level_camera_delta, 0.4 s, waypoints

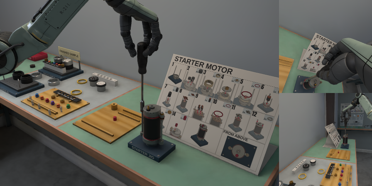R -8 250 833, 0 100 -1, 86 1 52, 25, tips 19 42 149, 27 82 150, 5 90 150, -16 62 144. Base. Camera 580, 0 42 91, 100 1 0

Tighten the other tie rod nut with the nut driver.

R499500490502430501501t499499500i500500500m500500500r500501500 B500500500
